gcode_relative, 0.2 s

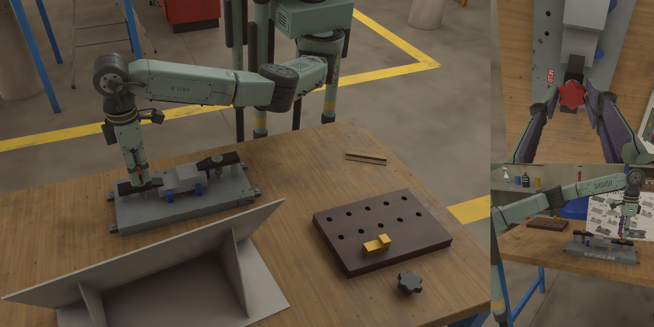R 460 -598 116, 0 0 -100, 99 11 0, 40. Base. Camera 1218 -601 731, -72 26 -65, 36 93 -2

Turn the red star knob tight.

G91 G1 X-0.7 Y0.4 Z-0.1 A0.0 B0.0 C-0.3 S49.8
